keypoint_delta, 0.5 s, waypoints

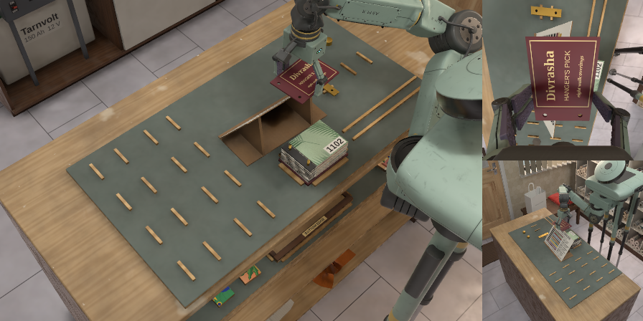R 130 969 966, -1 100 2, 73 2 -68, 99. Base. Camera 1198, -1 80 60, 100 1 0

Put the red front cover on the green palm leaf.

R545541419515503495492498498
